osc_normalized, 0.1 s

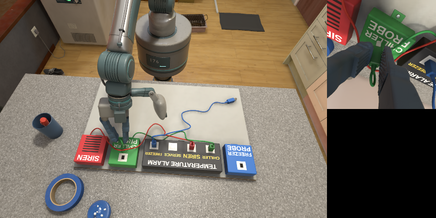R 761 15 1007, 40 3 -92, -30 95 -10, 15. Base. Camera 974 191 1574, -53 -10 -85, -20 98 1

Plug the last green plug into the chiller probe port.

[0.047, 0.018, -0.002, 0.080, -0.045, -0.060, 1.00, 0.000, 0.000, 0.000]
